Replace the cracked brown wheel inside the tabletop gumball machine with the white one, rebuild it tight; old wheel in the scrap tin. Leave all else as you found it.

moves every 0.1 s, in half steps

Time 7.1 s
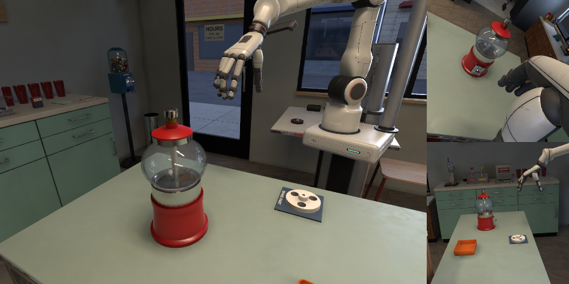C521 R525537448501600500428501431137t521485675i530648677m506649678r482650673l460647646e644454497

hold
R502494501
R502480501e500482500
R500462500e500464500
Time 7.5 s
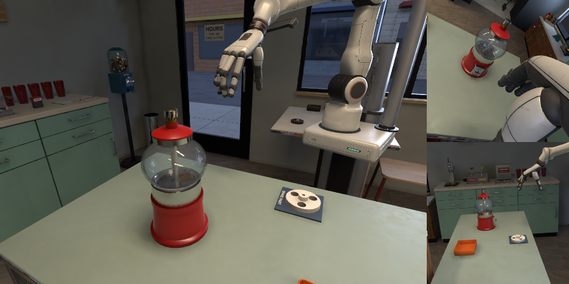C521 R525534448501600500428501431137t521485675i530648677m506649678r482650673l460647646e644453497

R500452500e500456500
R502452501e500458500
R502458501e500460500
R499470502e498462499
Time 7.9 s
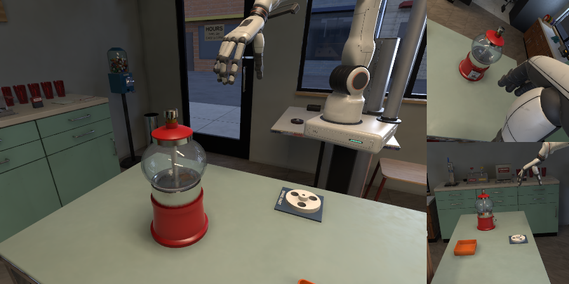C521 R525525448501600500428501431137t521485675i530648677m506649678r482650673l460647646e645444497

Re498478499
R502500501
hold
hold
hold
